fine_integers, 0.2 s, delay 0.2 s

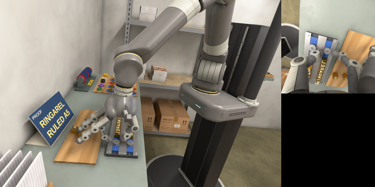R 556 133 53, 6 -1 -100, 99 -14 6, 27, tips 0 -27 176, 30 124 157, 0 24 178, -30 125 156. Base. Camera 726 636 463, -40 -83 -39, -91 38 13
55581,13338,5293,23378,20288,566,2717,0,-2659,17574,3034,12443,15708,0,2388,17834,-3034,12496,15648,0,0,0

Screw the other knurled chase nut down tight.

55577,13390,4252,17315,26161,96,2708,0,-2656,17580,3034,12380,15747,0,2373,17839,-3034,12472,15600,18,0,-1
